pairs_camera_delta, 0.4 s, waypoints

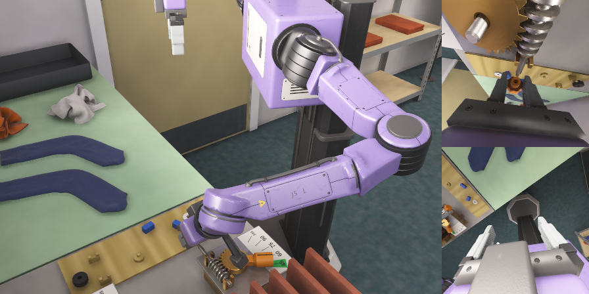R -111 -263 1028, 0 81 58, -18 -57 80, 94. L -60 189 880, -32 39 86, -83 32 -45, 33. Base. Camera 749, 0 -81 -58

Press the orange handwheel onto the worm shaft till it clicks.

L: position x=+8 y=+14 z=-5 rotation rx=+0.0 ry=+0.0 rz=+0.0 grip=-10 | base forward=+0 left=+0 turn_left=+0.0
